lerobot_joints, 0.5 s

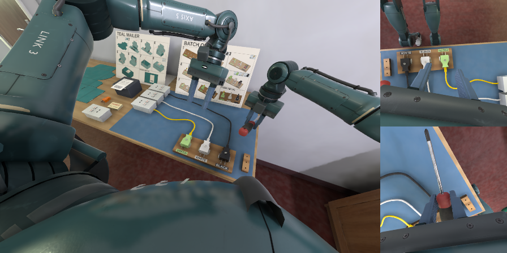R joints 84 17 -85 69 91 -93 73, 526 -65 97, -13 7 -99, -36 -93 -2, 27. L joints 117 23 -117 82 -48 101 34, 426 141 218, -44 13 -89, 29 96 -1, 50. Torso joints 356. Base. Head 23 49. Camera 102 30 481, 61 26 -75, 39 -92 0
{"right_j1.pos": 83.7, "right_j2.pos": 17.3, "right_j3.pos": -84.7, "right_j4.pos": 69.4, "right_j5.pos": 91.2, "right_j6.pos": -92.6, "right_j7.pos": 73.3, "right_grip.pos": 24, "left_j1.pos": 116.6, "left_j2.pos": 22.7, "left_j3.pos": -117.4, "left_j4.pos": 82.2, "left_j5.pos": -47.7, "left_j6.pos": 101.0, "left_j7.pos": 33.6, "left_grip.pos": 45, "t1.pos": 356.0, "forward.pos": 0.0, "left.pos": 0.0, "turn_left.pos": 0.0, "pan.pos": 22.9, "tilt.pos": 48.6}

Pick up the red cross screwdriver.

{"right_j1.pos": 79.0, "right_j2.pos": 37.5, "right_j3.pos": -72.3, "right_j4.pos": 90.6, "right_j5.pos": 108.4, "right_j6.pos": -82.1, "right_j7.pos": 122.8, "right_grip.pos": 0, "left_j1.pos": 118.6, "left_j2.pos": 26.0, "left_j3.pos": -119.6, "left_j4.pos": 80.6, "left_j5.pos": -23.8, "left_j6.pos": 81.8, "left_j7.pos": 83.5, "left_grip.pos": 45, "t1.pos": 356.3, "forward.pos": 0.0, "left.pos": 0.0, "turn_left.pos": 0.0, "pan.pos": 22.8, "tilt.pos": 48.6}
